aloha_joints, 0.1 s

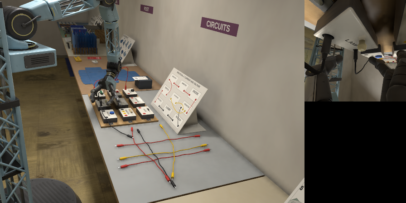R joints 1 69 6 99 -27 65 91, 483 -56 76, -70 -36 -61, 45 -89 1, 77, tips 0 -49 175, 30 118 162, 0 51 178, -30 119 162. Torso joints 707. Base. Camera -431 -1201 712, 72 58 -39, 65 -76 8
[0.018, 1.204, 0.109, 1.733, -0.464, 1.142, 1.584, 0.50, 0.000, -0.049, 0.175, 0.030, 0.118, 0.162, 0.000, 0.051, 0.178, -0.030, 0.119, 0.162, 0.707, 0.000, 0.000, 0.000]

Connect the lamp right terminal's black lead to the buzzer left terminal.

[0.017, 1.203, 0.108, 1.734, -0.464, 1.142, 1.585, 0.66, 0.000, -0.062, 0.176, 0.030, 0.124, 0.157, 0.000, 0.061, 0.178, -0.030, 0.125, 0.157, 0.707, 0.000, 0.000, 0.000]
